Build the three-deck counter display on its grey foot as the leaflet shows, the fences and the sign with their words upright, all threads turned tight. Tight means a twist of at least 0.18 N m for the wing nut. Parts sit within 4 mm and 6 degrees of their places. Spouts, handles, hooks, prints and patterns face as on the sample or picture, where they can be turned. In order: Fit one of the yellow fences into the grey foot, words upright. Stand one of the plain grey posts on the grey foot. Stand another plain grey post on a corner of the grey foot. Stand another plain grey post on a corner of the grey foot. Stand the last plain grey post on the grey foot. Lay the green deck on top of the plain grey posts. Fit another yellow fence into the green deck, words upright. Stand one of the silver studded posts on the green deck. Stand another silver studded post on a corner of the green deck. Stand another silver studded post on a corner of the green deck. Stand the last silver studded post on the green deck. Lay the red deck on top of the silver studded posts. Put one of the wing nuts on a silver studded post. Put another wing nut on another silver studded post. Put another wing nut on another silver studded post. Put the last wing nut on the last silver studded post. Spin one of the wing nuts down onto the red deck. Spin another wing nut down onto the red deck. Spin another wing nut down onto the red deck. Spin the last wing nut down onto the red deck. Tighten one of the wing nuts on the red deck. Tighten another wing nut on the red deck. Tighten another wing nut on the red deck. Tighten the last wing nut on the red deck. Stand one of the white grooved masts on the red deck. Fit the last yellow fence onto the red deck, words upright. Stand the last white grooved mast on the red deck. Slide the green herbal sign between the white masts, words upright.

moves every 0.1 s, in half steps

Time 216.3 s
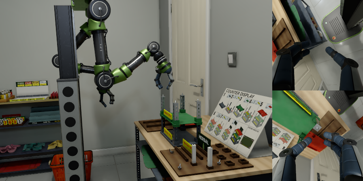C508 R542543600500599515417492555030t500476645i512523646m488523647e455527580 L447579675528588462418543538040t500529646i512472646m488472647e365498678

R541602580507554515500
R546612589505564516500
R551618592500570516500
R557618590494572512500
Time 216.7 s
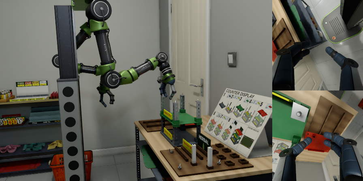C508 R550562615497598519442483580030t500476645i512523646m488523647e465526585 L448579675528588462418543538040t500529646i512472646m488472647e365498678

R568618578489566509500
R577618567484554505500
R576618547484538503500
R567612528488524502500
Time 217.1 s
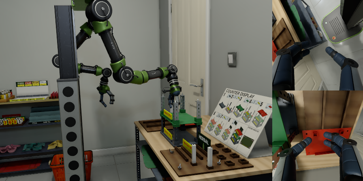C508 R561579626498599513470487595030t500476645i512523646m488523647e483520596 L448579675528588462418543538040t500529646i512472646m488472647e365498678

R543596512493512501500
R521572501
R505544496
hold
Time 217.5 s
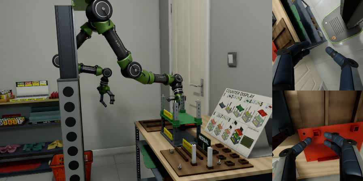C508 R568596628498600509478491597030t500476645i512523646m488523647e493515601 L448580675528588462418543538040t500529646i512472646m488472647e364498678

hold
hold
hold
hold
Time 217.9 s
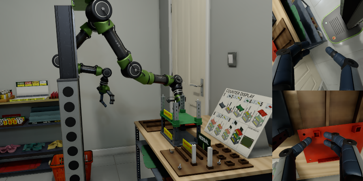C508 R568597628498600509478491597030t500476645i512523646m488523647e493515601 L448580675528588462418543538040t500529646i512472646m488472647e365498678

R497508500
R494518499
R494526499500498500500
R494526499
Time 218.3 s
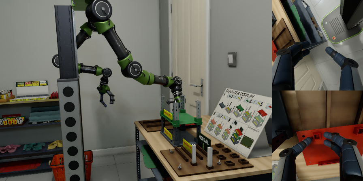C508 R568600628498600509477491597030t500476645i512523646m488523647e493515602 L448579675528588462418543538040t500529646i512472646m488472647e365498678

R497526500
R499524498
R499516498
R499508498
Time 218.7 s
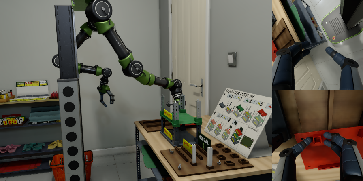C508 R568604628498600509477491597030t500476645i512523646m488523647e495513602 L448580675528588462418543538040t500529646i512472646m488472647e365498678

hold
hold
Rt500503500i500497500m500496500
Rt500504500i500496500m500495500
Rt500504500m500495500
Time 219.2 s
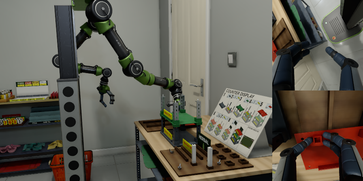C508 R568604628498600509477491597024t500479645i512521646m488519647e495513603 L448580675528588462418543538040t500529646i512472646m488472647e365498678

Rt500504501i500496501m500495500
Rt500504501i500496501m500495500
Rt500504500i500496500m500495500
Rt500501500i500494500m500499500
Rt500505498i500496498m500495498
Rt500513495i500491497m500489496
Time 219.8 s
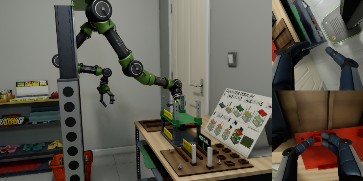C508 R568604628498600509477491597018t500482646i512517647m488517647e495513603 L448579675528588462418543538040t500529646i512472646m488472647e365498678

Rt500521490i500486493m500484493
Rt500522490i500484494m500483493
Rm500483493
Ri500484494
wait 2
R491492502499504498500
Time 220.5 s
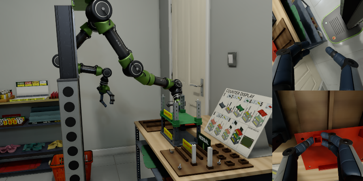C508 R568604628498600509477491597015t500484645i512516646m488516647e495513603 L448579675528588462418543538040t500529646i512472646m488472647e365498678

R483488504500510500500
R469488507500518500500
R459492510500526500500
R451494516502534499500
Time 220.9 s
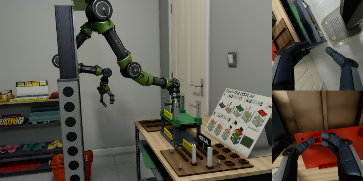C508 R563603630499600509488491599015t500484645i512516646m488516647e492515602 L448579675528588462418543538040t500529646i512472646m488472647e365498678

R445496521502538499500
R443496525500542500500
R445496527500546500500
R446498528500548500500
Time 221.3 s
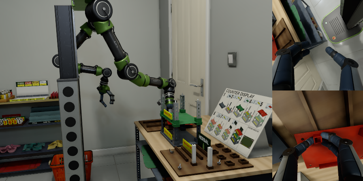C508 R554602634502600509513491599015t500484645i512516646m488516647e487517602 L448579675528588462418543538040t500529646i512472646m488472647e365498678

R449498529500548500500
R451498532500546500500
R454498532501546502500
R456498535501548502500
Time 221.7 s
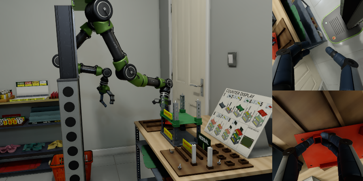C508 R546602640504600508539491592015t500484645i512516646m488516647e485518603 L448579675528588462418543538040t500529646i512472646m488472647e365498678

R459498535501548502500
R465498536500548500500t500520491m500482492
R466498538500548500500
R469498538500548500500
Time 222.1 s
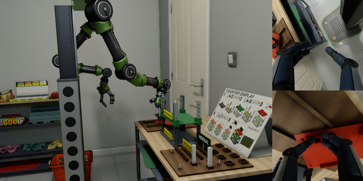C508 R540602646506600507563491577015t500484645i512516646m488516647e484518605 L448579675528588462418543538040t500529646i512472646m488472647e365498678

R470498537501548502500
R475498539503548500500
R478498536502548499500
R480498536502548499500
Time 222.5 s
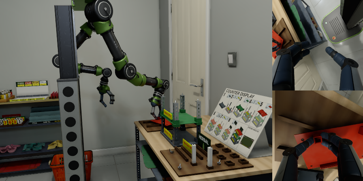C508 R536603653508600505582491556015t500484645i512516646m488516647e484517607 L448579675528588462418543538040t500529646i512472646m488472647e365498678

R482498538500548500500
R483496537500548500500
R485496535500548500500
R486498534502548499500
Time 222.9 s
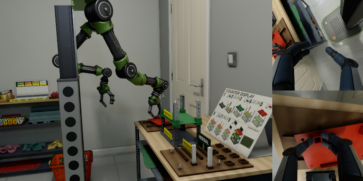C508 R534602659509600502594491531015t500484645i512516646m488516647e485516609 L448580675528588461418543538040t500529646i512472646m488472647e365498678

R489498534503548500500
R491498533503546500500
R492496532501546502500
R493498529500546500500t500517492i500482492m500491496
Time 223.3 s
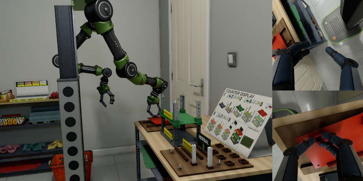C508 R532602665509600500599491505009t500487644i512517647m488508644e485515610 L448579675528588462418543538040t500529646i512472646m488472647e365498678

R491498528500546500500i500481492m500493497
R492498522502540499500
R491500518502534499500
R492504512500526500500
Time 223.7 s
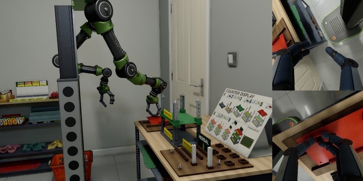C508 R531603669510600499598490482009t500487644i512516646m488509644e485515611 L448580675528588461418543538040t500529646i512472646m488472647e365498678

R491510508500520500500
hold
hold
Rm500495498
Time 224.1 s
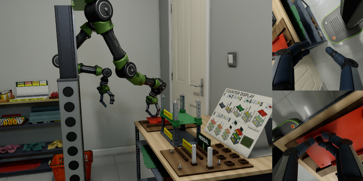C508 R530604670509600498596490476008t500487644i512516646m488508644e484515611 L448580675528588461418543538040t500529646i512472646m488472647e365498678

R499500498
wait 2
R499502498494500499500i500480491m500496499
R498506501490500498500
R498506501487500497500
